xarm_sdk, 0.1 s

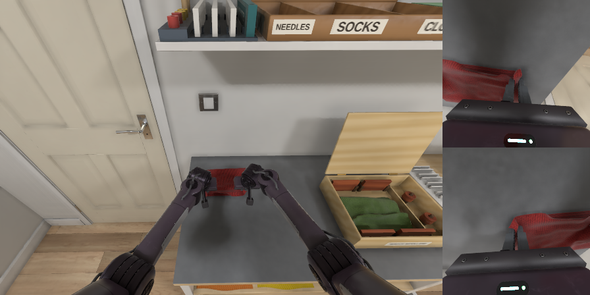R 657 -106 817, 37 6 -93, -6 100 4, 5. L 647 73 817, 38 -1 -92, -6 100 -4, 8. Base. Head 0 42. Camera 139 0 1548, 74 0 -67, 0 -100 0
right.set_servo_cartesian([656.8, -105.6, 817.3, 177.5, 22.0, -177.6])
right.set_gripper_position(41)
left.set_servo_cartesian([646.9, 72.8, 817.2, -177.4, 22.4, -175.3])
left.set_gripper_position(62)
base.move(0.0, 0.0, 0.0)
head.move(-0.1, 42.0)

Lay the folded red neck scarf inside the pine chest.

right.set_servo_cartesian([657.1, -104.8, 816.2, 177.3, 21.9, -177.6])
right.set_gripper_position(53)
left.set_servo_cartesian([646.6, 71.7, 814.4, -177.4, 22.2, -175.4])
left.set_gripper_position(53)
base.move(0.0, 0.1, 0.0)
